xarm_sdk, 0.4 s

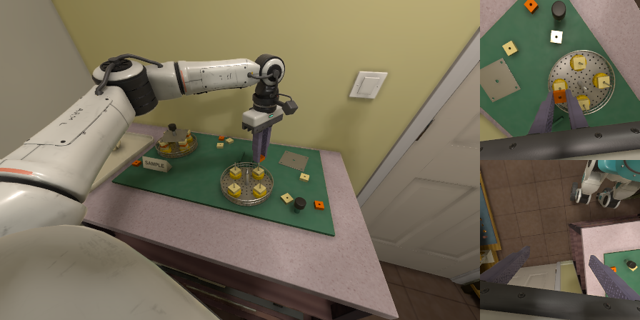R 400 -300 263, 0 0 -100, 0 100 0, 128. L 545 212 99, 0 0 -100, -97 26 0, 24. Base. Head 32 39. Camera 143 45 432, 66 41 -63, 52 -85 0
right.set_servo_cartesian([399.5, -299.5, 262.7, -179.9, -0.1, -179.9])
right.set_gripper_position(850)
left.set_servo_cartesian([545.4, 212.5, 99.3, -179.9, 0.1, -104.9])
left.set_gripper_position(162)
base.move(0.0, 0.0, 0.0)
head.move(31.5, 39.1)

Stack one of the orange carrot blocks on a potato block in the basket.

right.set_servo_cartesian([399.6, -299.6, 262.6, -179.9, -0.1, -179.9])
left.set_servo_cartesian([546.1, 213.4, 94.6, -179.9, -0.1, -105.2])
left.set_gripper_position(130)
base.move(0.0, -0.1, 0.0)
